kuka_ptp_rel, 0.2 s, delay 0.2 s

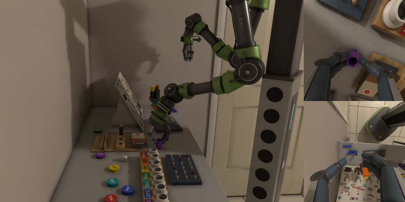R joints -7 5 127 -29 -100 -146, 483 -222 367, 0 0 -100, -77 64 0, 35, tips 0 -27 145, 12 25 146, -12 26 147. L joints 8 -23 96 -39 -51 -111, 317 310 44, 0 0 -100, 53 85 0, 20, tips 0 18 145, 12 -20 146, -12 -20 147. Torso joints 803. Base. Camera -334 1276 578, 56 -78 -28, -81 -59 2

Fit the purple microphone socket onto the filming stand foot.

R: PTP_REL {A1 -0.02, A2 -0.03, A3 0.06, A4 -0.01, A5 -0.02, A6 0.00}
R: GRIP(35.1)
L: PTP_REL {A1 -4.95, A2 -4.34, A3 4.70, A4 -0.55, A5 -1.90, A6 2.15}
L: GRIP(5.5)
